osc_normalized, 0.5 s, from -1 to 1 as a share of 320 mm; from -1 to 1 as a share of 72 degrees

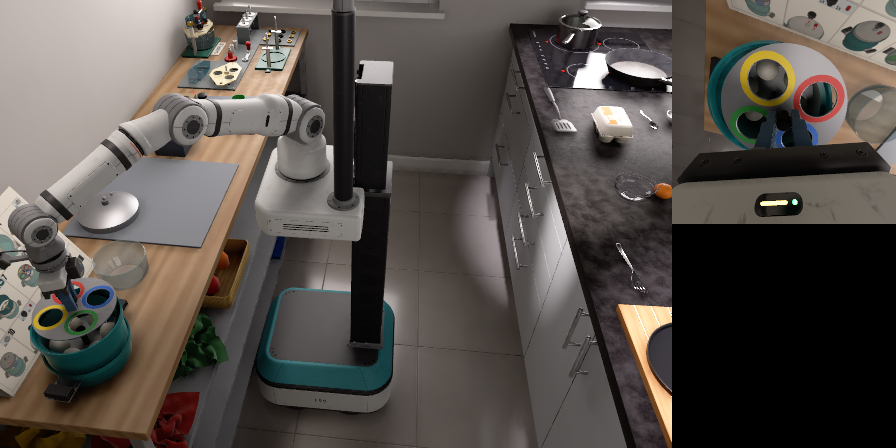R 487 591 173, -1 -1 -100, 37 -93 0, 19. Base. Camera -191 1341 1106, 9 -75 -66, -99 -11 -1

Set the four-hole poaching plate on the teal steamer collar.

[-0.025, 0.052, -0.080, 0.008, 0.001, 0.000, 1.00, 0.000, 0.000, 0.000]
